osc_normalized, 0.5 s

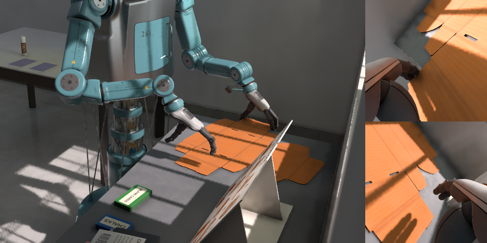R 472 -215 55, 2 -9 -100, 97 23 0, 96, tips 15 -33 110, 21 126 111, 4 126 111. L 495 218 -8, 0 0 -100, -100 -1 0, 96, tips 15 24 116, 21 -118 117, 4 -115 119. Base. Camera 1202 -1305 763, -52 74 -42, 80 59 5

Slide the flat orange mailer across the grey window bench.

[0.000, 0.000, 0.000, 0.000, 0.000, 0.000, -1.00, 0.000, 0.000, 0.000, 0.000, 0.000, 0.000, 0.000, 0.000, 0.000, -0.347, -0.083, 0.000, -0.002, -0.003, 0.153, -1.00, 0.003, 0.009, -0.005, 0.000, 0.000, 0.000, 0.000, 0.000, 0.000, 0.000, 0.000, 0.000]
